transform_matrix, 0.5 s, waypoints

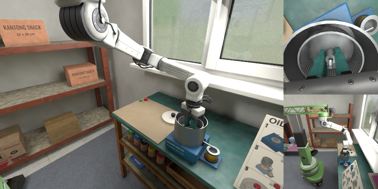R 631 -261 130, 0 0 -100, -29 -96 0, 22. Base. Camera 91 -445 562, 66 61 -43, 67 -74 -2
matrix: 0.956 -0.295 0.005 0.631 -0.295 -0.956 -0.003 -0.261 0.005 0.001 -1.000 0.130; gripper: 0.022
base: 0.000 0.000 0.000

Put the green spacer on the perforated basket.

matrix: 0.956 -0.295 0.006 0.631 -0.295 -0.956 -0.004 -0.261 0.007 0.002 -1.000 0.156; gripper: 0.031
